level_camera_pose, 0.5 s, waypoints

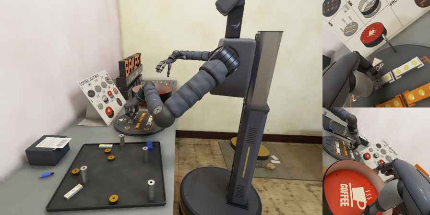R 24 295 1470, -28 90 -33, -57 -44 -69, 96, tips 15 -12 123, 21 106 124, 4 106 125, -13 107 122, -28 104 102. L -176 466 1010, -3 100 1, 100 3 -8, 0, tips 17 -41 122, 17 -52 123, 7 -45 63, -10 -43 57, -22 -42 51. Base. Camera 504, 0 37 93, 100 0 0
R506574617472590467443456431096t500500500i500500500m500500500r500500500l500500500 L456616503497600501600503492000t500500500i500500500m500500500r500500500l500500500 B500500500

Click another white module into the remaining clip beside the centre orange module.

L456617502498600500600502492016t499517503i497485503m499501510r500502509l500502506
